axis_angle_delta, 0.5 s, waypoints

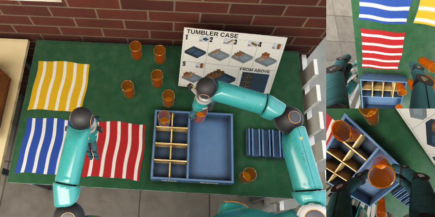R 554 -16 174, -1 0 -100, 48 -88 0, 46, tips 0 -32 145, 12 31 146, -12 32 147. L 527 402 228, 0 1 -100, 96 -28 0, 126, tips 0 75 145, 12 -74 147, -12 -74 147. Base. Camera 151 222 1461, 33 -7 -94, -23 -97 -1

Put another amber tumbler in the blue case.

right position: 1.6 7.1 -1.4; rotation: 0.38 -0.93 0.00 0.7; gripper: 3.2; thumb: 0.0 1.7 -0.4; index: 0.0 -1.4 -0.3; middle: 0.0 -1.5 -0.3
left position: 0.0 0.0 0.0
base: 0.0 0.0 0.0
